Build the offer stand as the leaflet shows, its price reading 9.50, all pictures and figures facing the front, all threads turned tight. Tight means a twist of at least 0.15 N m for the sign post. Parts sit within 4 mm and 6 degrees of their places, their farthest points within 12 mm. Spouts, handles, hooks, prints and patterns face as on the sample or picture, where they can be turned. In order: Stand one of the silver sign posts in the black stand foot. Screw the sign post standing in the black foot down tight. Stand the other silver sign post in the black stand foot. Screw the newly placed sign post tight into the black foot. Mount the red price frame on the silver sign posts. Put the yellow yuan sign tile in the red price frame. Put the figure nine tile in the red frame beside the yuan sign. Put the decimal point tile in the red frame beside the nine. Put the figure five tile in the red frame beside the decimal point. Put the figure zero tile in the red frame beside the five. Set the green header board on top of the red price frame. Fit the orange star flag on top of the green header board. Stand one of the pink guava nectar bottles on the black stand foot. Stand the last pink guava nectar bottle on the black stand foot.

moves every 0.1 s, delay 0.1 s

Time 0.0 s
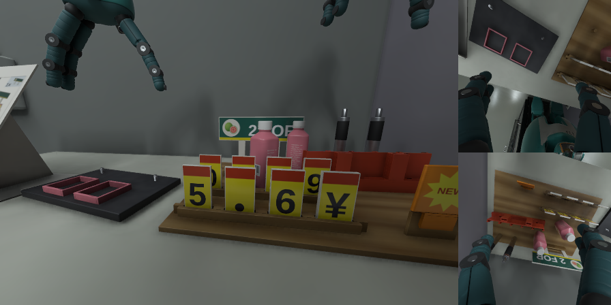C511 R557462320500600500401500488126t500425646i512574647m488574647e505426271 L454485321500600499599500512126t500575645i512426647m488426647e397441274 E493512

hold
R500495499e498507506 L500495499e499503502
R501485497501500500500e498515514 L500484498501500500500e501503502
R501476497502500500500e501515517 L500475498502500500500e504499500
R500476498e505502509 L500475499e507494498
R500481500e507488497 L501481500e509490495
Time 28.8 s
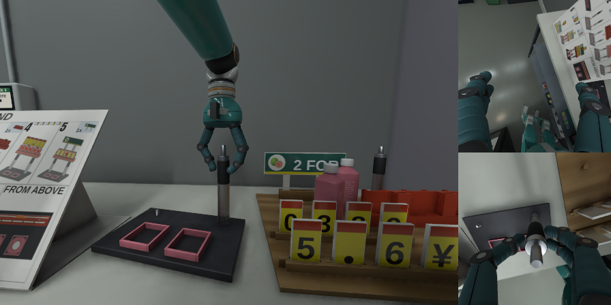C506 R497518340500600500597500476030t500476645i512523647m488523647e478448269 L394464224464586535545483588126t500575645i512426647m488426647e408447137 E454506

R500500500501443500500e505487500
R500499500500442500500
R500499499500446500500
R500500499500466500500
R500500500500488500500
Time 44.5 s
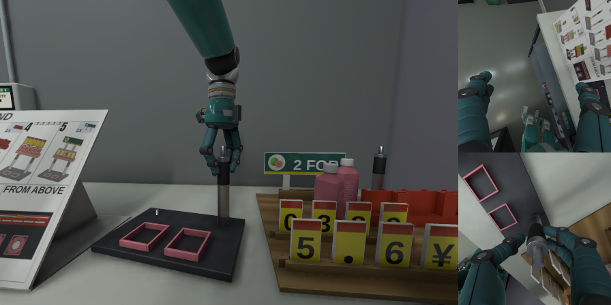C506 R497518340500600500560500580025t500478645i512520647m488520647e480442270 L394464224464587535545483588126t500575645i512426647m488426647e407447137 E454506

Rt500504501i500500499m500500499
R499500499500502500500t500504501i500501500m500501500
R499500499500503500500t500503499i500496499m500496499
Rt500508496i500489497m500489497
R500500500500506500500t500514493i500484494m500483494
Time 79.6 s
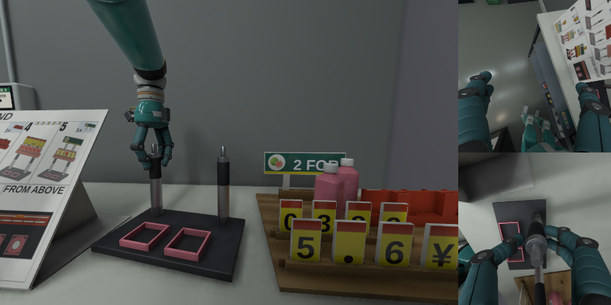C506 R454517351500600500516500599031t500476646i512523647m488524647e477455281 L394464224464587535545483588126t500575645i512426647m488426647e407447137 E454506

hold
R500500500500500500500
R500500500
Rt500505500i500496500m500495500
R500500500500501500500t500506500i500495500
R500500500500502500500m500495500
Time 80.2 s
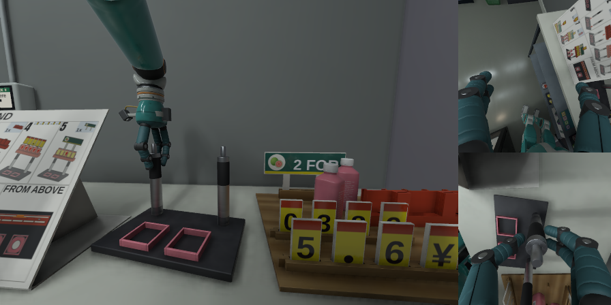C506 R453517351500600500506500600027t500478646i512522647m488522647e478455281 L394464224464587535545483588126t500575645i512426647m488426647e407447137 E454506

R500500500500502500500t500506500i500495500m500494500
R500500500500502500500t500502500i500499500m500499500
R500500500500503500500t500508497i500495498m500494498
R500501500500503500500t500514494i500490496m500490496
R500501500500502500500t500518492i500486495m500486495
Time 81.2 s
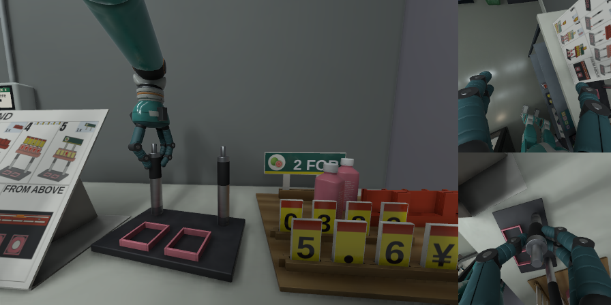C506 R453517351500600500562500578018t500483645i512518646m488518646e477457280 L394464224464587535545483588126t500575645i512426647m488426647e407447137 E454506

R500500501500554500500
R501500500500554500500e500501501
R501500500499554500500
R501500500499555500500
R501500500500554499500
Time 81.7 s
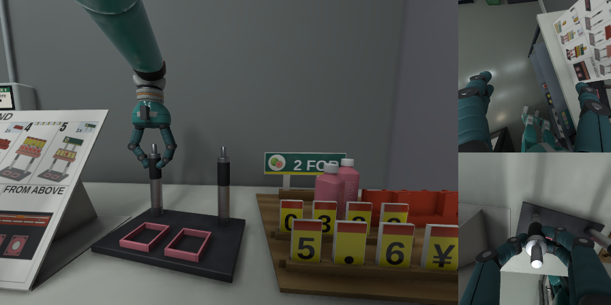C506 R453517351500600500600500498018t500483645i512518646m488518646e477459281 L394464224464587535545483588126t500575645i512426647m488426647e408447137 E454506

R501500500500555499500
R501500500500555500500
R502500499500554500500
R502500499499554500500
R502500499499554500500
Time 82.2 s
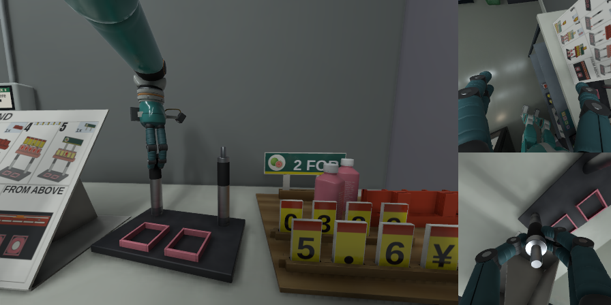C506 R453517352500600500551500414018t500482645i512518646m488517646e476461280 L394464224464587535545483588126t500575645i512426647m488426647e408447137 E454506

R502500499499555499500
R501500499499554499500e500500500
R501500499500554500500
R501500498500554500500
R501500498499554500500
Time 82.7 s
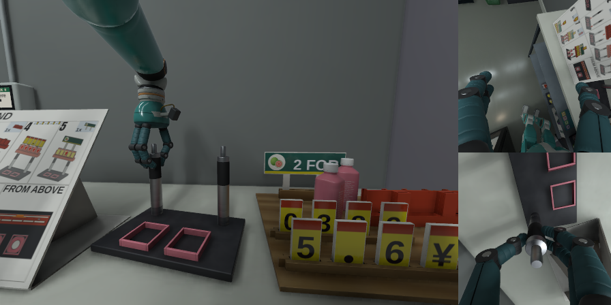C506 R454517352500600501452500412018t500482645i512518646m488517646e476462281 L394464224464587535545483588126t500575645i512426647m488426647e407447137 E454506

R501500498499554500500
R501500498499555500500
R500500498500555500500
R500500498500554499500e500500499
R500500498499554499500
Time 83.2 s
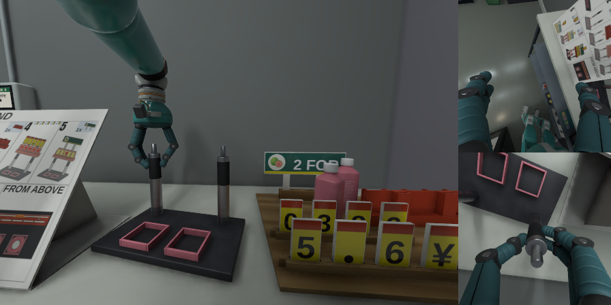C506 R454517351500600500400500505018t500482645i512518646m488517646e476464280 L394464224464587535545483588126t500575645i512426647m488426647e407447137 E454506

R500500498499554500500
R500500498500551500500
R500500499500532500500
hold
hold
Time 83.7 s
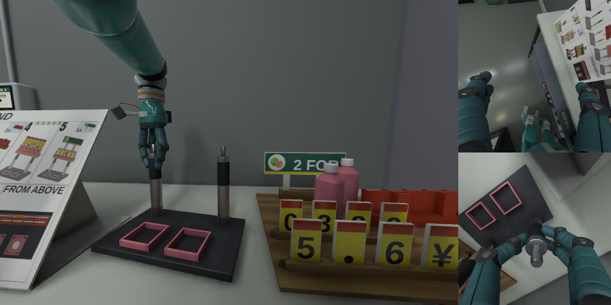C506 R454517351500600500426500568018t500482645i512518646m488518646e476465280 L394464224464587535545483588126t500575645i512426647m488426647e407447137 E454506

R500500499500500500500
hold
Rt500513495i500491497m500490497
R500500499500499500500t500505498i500497499m500497499
R500500499500498500500t500499500i500501500m500501500
R500500500500498500500t500498500i500502500m500502500
R500500500500494500500t500496500i500503500m500503500
R500500500500477500500t500496500i500504500m500504500
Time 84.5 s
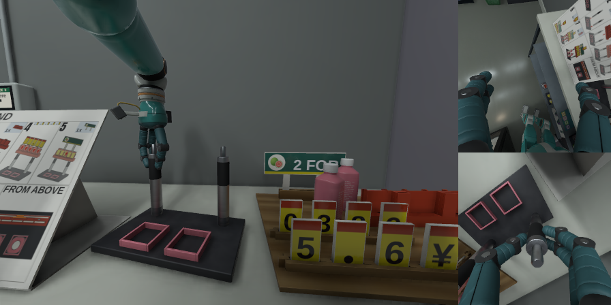C506 R454517351500600500425500566022t500481645i512520647m488520647e475465280 L394464224464587535545483588126t500575645i512426647m488426647e407447137 E454506

R500500500500459500500
R500500501500450500500t500498500i500501500e501495501
R500499501500446500500t500498500
R500499501500445501500
R500501500500445501500
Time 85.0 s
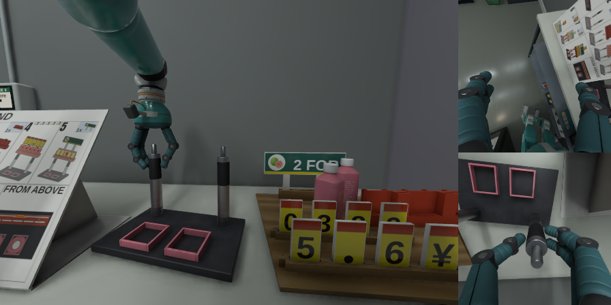C506 R454517351500600500400500499030t500477645i512523647m488523647e476464280 L394464224464587535545483588126t500575645i512426647m488426647e407447137 E454506

R500500501500445500500
R499500501500445500500
R499500501500445500500e502495500
R500500500501445500500
R500499500501444501500
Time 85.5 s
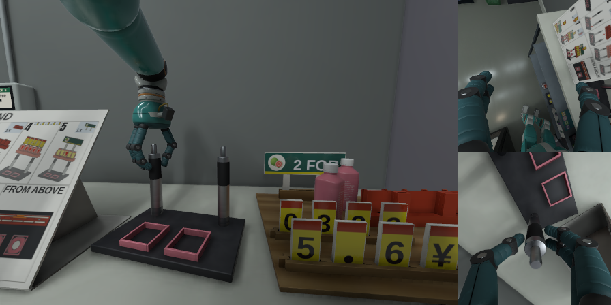C506 R454517351500600499449500414031t500476645i512523647m488523647e476463281 L394464224464587535545483588126t500575645i512426647m488426647e407447137 E454506

R499501500500445500500
R499500500500445500500
R499500500500445500500
R500499500500446500500e501494500
R500500499500446500500
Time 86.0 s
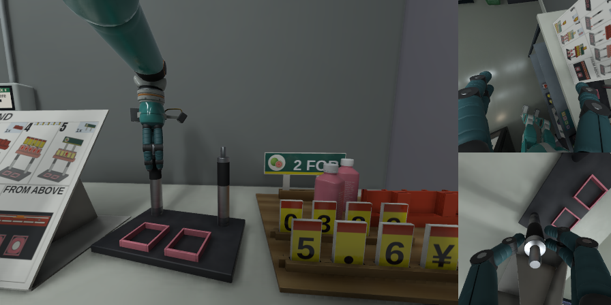C506 R453517351500600500558500418031t500476646i512523647m488523647e476461281 L394464224464587535545483588126t500575645i512426647m488426647e407447137 E454506

R499500499500445501500
R499500499500445501500
R500499500500445500500
R500500499500445500500e501494500
R500500499500444501500
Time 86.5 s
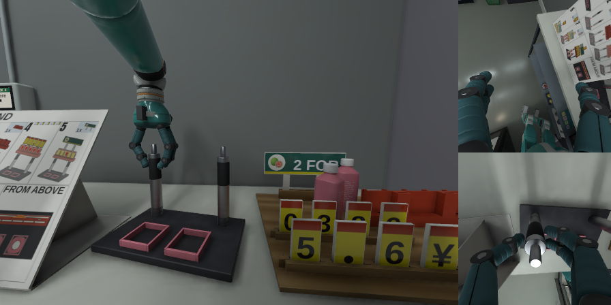C506 R453517351500600500600500508031t500476646i512523647m488523647e477459281 L394464224464587535545483588126t500575645i512426647m488426647e407447137 E454506

R501500500500445501500
R501500500501445500500
R501500499501445500500
R500500499500445500500
R500500500500449500500e503492502
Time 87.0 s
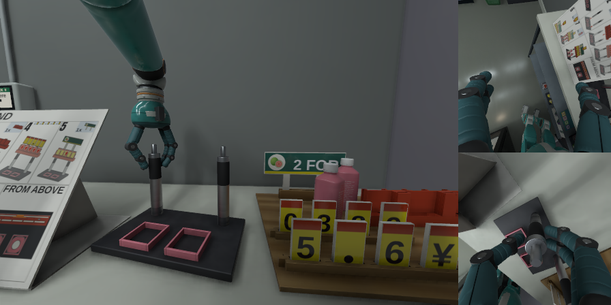C506 R453517351500600500544500590031t500476646i512523647m488523647e477456280 L394464224464587535545483588126t500575645i512426647m488426647e407447137 E454506

R500500500500467500500
hold
hold
hold
R500499500500501500500t500504500i500496500m500495500
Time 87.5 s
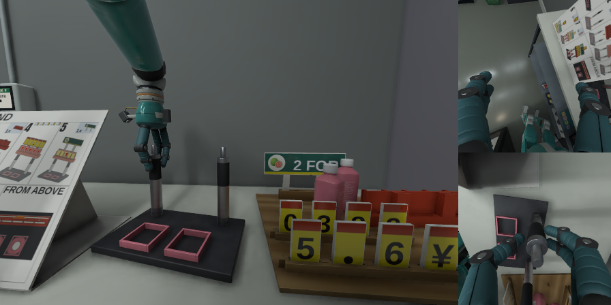C506 R453518351500600500506500600031t500476646i512523647m488523647e478455281 L394464224464587535545483588126t500575645i512426647m488426647e408447137 E454506

R500500500500502500500t500505500i500495500m500494500
R500500500500502500500t500505500
R500500500500502500500t500505500i500495500m500494500
R500500500500502500500t500505500i500501500m500499500
R500500500500503500500t500504499i500497499m500496499
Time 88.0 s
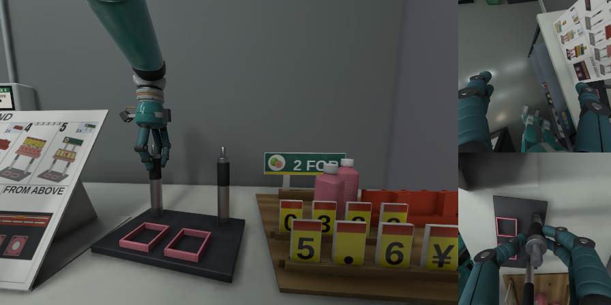C506 R453517351500600500509500600022t500480646i512520647m488519647e478455281 L394464224464587535545483588126t500575645i512426647m488426647e408447137 E454506

Rt500510496i500492497m500491496
R500501500500506500500t500515493i500486495m500486494
R500500500500524500500t500516492i500486495m500485494
R500500500500544500500t500517493i500486495
R500500500500553500500t500516493
